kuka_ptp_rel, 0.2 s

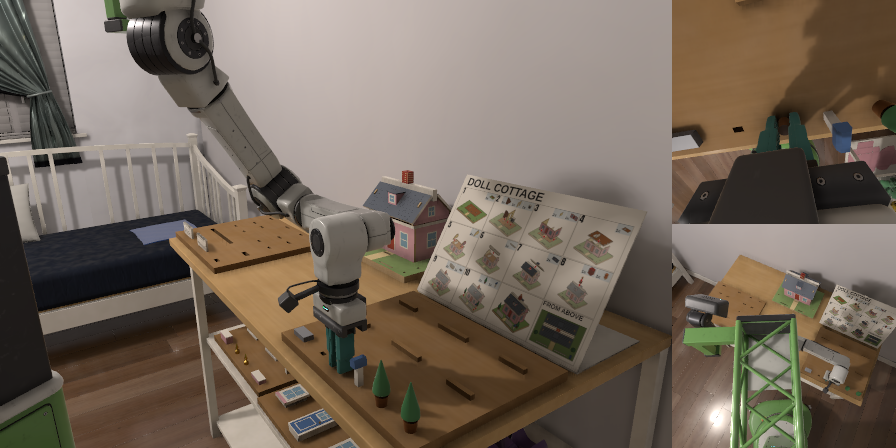R joints 4 36 109 108 -34 -94 -92, 331 -316 833, 0 0 -100, -47 -88 0, 16. Torso joints 573. Base. Camera -332 -711 1314, 82 49 -29, 50 -86 -3

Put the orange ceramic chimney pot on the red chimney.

PTP_REL {A1 -0.03, A2 0.00, A3 0.04, A4 -0.05, A5 0.01, A6 0.07, A7 0.03}
GRIP(0.0)
